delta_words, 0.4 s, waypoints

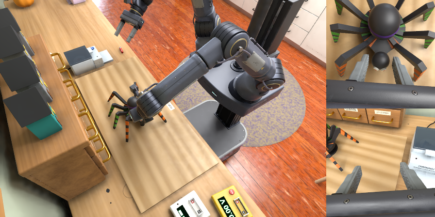R -200 634 887, -51 57 -65, -79 0 62, 72. L -91 734 481, -23 89 39, 86 0 50, 44. Base. Camera 821, 0 82 58, 100 0 0

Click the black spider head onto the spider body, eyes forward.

R right 0 L right 9 up 85 near 16 tipaway 0 B500500500
